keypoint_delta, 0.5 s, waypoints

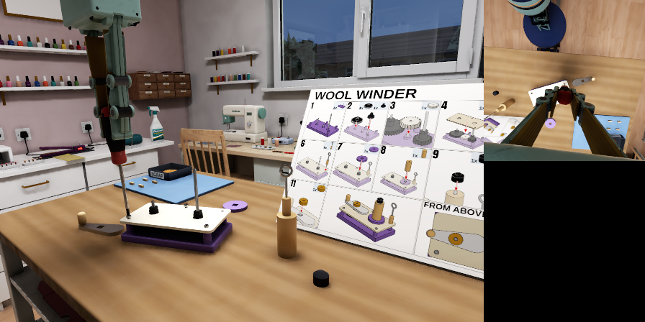R -224 48 547, 0 100 0, -73 0 68, 31. Base. Camera 270, -1 22 98, 100 4 0

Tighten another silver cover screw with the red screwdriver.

R498503502464500514538500485 B500500500
